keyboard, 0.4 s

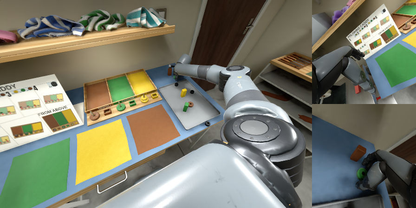R 169 551 740, -1 100 0, 4 0 100, 57, tips 16 10 124, 27 84 125, 6 84 125, -13 40 67. L -628 287 -79, 0 100 1, 43 1 -90, 96, tips 17 13 122, 29 -106 123, 6 -107 125, -18 -107 121. Base. Head -26 52. Camera 1393, 0 78 62, 100 0 0

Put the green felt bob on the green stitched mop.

R> f5 x1 thumb 0 2 0 index 0 -2 0 middle 0 -2 0
